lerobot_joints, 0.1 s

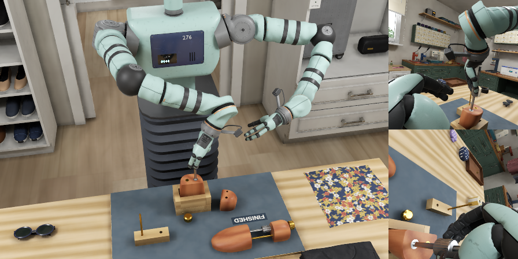R joints 94 12 -94 78 125 -128 165, 424 2 206, -28 -20 -94, 74 -67 -7, 14, tips 13 27 104, 19 53 105, 6 54 105. L joints 23 86 -57 118 1 34 100, 328 203 232, -21 -85 -48, -89 37 -28, 81, tips 13 10 103, 18 -89 104, 3 -89 105. Torso joints 437. Base. Camera 1423 -168 1153, -77 13 -62, 17 98 -1
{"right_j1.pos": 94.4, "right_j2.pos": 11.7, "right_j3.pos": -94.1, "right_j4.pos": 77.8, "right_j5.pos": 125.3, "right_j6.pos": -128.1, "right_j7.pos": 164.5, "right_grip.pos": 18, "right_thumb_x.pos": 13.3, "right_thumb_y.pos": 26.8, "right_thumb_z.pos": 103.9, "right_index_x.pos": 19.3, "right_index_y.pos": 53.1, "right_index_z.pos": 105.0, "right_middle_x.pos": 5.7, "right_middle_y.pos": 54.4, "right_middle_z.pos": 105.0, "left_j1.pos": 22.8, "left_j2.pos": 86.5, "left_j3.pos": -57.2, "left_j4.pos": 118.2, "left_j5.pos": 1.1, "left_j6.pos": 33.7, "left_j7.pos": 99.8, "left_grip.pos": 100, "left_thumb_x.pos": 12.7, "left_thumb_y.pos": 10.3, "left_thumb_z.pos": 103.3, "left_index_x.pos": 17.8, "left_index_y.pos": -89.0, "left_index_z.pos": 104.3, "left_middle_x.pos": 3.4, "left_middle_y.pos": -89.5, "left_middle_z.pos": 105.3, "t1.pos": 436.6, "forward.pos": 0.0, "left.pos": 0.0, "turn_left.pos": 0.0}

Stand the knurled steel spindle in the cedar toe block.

{"right_j1.pos": 94.5, "right_j2.pos": 11.7, "right_j3.pos": -94.1, "right_j4.pos": 78.0, "right_j5.pos": 125.5, "right_j6.pos": -128.2, "right_j7.pos": 164.6, "right_grip.pos": 0, "right_thumb_x.pos": 13.3, "right_thumb_y.pos": 30.8, "right_thumb_z.pos": 102.9, "right_index_x.pos": 19.3, "right_index_y.pos": 51.2, "right_index_z.pos": 104.0, "right_middle_x.pos": 5.7, "right_middle_y.pos": 51.4, "right_middle_z.pos": 104.0, "left_j1.pos": 22.8, "left_j2.pos": 86.5, "left_j3.pos": -57.2, "left_j4.pos": 118.3, "left_j5.pos": 1.1, "left_j6.pos": 33.6, "left_j7.pos": 99.8, "left_grip.pos": 100, "left_thumb_x.pos": 12.7, "left_thumb_y.pos": 10.2, "left_thumb_z.pos": 103.3, "left_index_x.pos": 17.8, "left_index_y.pos": -89.0, "left_index_z.pos": 104.3, "left_middle_x.pos": 3.4, "left_middle_y.pos": -89.4, "left_middle_z.pos": 105.3, "t1.pos": 436.6, "forward.pos": 0.1, "left.pos": 0.1, "turn_left.pos": 0.0}
